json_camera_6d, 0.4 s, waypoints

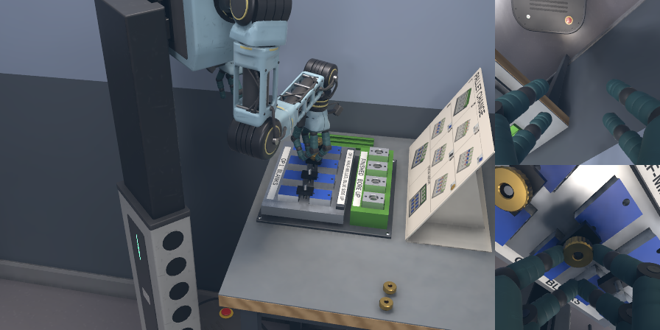R 158 -27 1630, -9 88 48, 57 44 -70, 19, tips 18 -17 130, 19 18 131, -19 5 127, -19 -4 127. L -35 -195 1794, 3 84 55, -58 -43 69, 52, tips 19 34 131, 19 -34 131, -19 -34 131, -19 34 131. Base. Camera 922, -3 -84 -55
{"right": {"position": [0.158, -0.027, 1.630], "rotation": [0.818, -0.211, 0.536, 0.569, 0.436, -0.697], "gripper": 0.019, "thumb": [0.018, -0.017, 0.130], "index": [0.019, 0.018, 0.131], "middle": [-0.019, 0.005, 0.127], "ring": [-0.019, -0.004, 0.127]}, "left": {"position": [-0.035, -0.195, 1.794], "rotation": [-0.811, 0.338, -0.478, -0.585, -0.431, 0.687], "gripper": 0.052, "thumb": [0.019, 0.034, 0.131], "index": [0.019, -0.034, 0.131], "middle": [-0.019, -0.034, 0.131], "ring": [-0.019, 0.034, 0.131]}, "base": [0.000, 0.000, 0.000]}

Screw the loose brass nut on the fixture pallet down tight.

{"right": {"position": [0.155, -0.030, 1.632], "rotation": [0.919, -0.110, 0.379, 0.382, 0.495, -0.780], "gripper": 0.004, "thumb": [0.019, 0.014, 0.113], "index": [0.017, -0.027, 0.097], "middle": [-0.019, -0.029, 0.099], "ring": [-0.019, 0.029, 0.099]}, "left": {"position": [-0.035, -0.195, 1.794], "rotation": [-0.811, 0.338, -0.478, -0.585, -0.430, 0.687], "gripper": 0.052, "thumb": [0.019, 0.034, 0.131], "index": [0.019, -0.034, 0.131], "middle": [-0.019, -0.034, 0.131], "ring": [-0.019, 0.034, 0.131]}, "base": [0.000, 0.000, 0.000]}
